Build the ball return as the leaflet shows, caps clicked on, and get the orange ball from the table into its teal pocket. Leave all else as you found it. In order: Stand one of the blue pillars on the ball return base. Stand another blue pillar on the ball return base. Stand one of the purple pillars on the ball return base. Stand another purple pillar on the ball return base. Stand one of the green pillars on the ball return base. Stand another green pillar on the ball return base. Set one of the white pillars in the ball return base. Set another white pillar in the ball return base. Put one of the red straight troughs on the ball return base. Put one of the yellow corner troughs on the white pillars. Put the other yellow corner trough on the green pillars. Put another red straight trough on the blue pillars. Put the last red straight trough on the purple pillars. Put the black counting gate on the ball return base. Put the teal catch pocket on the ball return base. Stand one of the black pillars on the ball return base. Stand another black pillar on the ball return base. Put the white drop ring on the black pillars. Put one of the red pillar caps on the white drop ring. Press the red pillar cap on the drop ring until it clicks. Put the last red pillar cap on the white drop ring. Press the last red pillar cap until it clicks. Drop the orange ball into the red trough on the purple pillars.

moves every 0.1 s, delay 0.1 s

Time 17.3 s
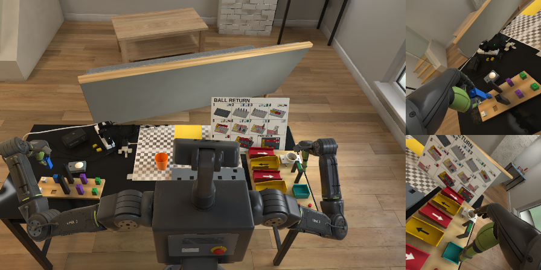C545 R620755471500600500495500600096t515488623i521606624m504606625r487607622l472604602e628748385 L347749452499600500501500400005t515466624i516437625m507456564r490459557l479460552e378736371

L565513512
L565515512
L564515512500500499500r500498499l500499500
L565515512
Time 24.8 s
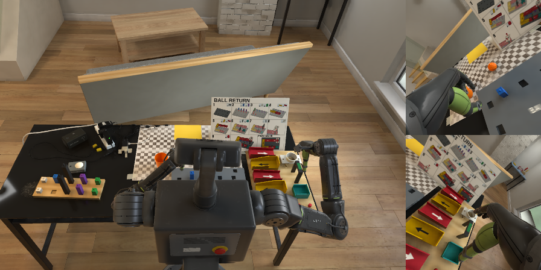C545 R620755471500600500495500600096t515488623i521606624m504606625r487607622l472604602e628748385 L481777475497600505507505400019t515477624i515429625m507457574r490460566l479460559e431770413

L435493493499501500500
L435493493
L434493493499501500500
L434494493e454477464
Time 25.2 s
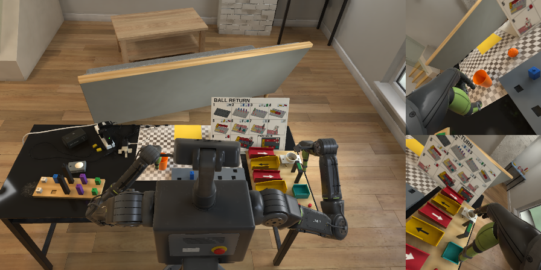C545 R620755471500600500495500600096t515488623i521606624m504606625r487607622l472604602e628748385 L453775473498600503506503400019t515477624i515429625m507457574r490460566l479460559e410766402

L434494493
L434493493500501499500
L434493494
L435493494
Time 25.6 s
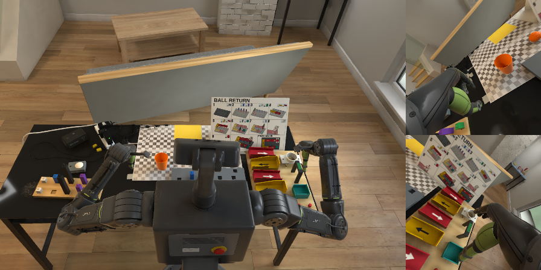C545 R620755471500600500495500600096t515488623i521606624m504606625r487607622l472604602e628749385 L425772471499600503504503400019t515477624i515429625m507457574r490460566l479460559e391755386

L434494494499500500500e481475470
L434493494499501500500e487480476
L434493494e491484482
L434494494e493487487
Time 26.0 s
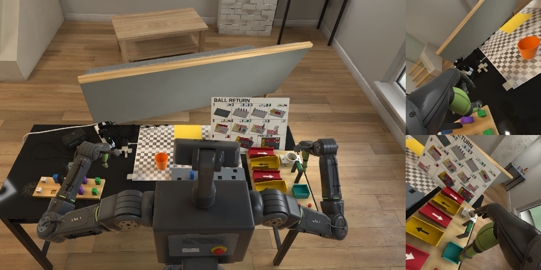C545 R620755471500600500495500600096t515488623i521606624m504606625r487607622l472604602e628749385 L396769469499600502502502400019t515477624i515429625m507457574r490460566l479460559e382744374

L434494494499500500500e494488494
L434493494
L435493494499501501500
L435494493
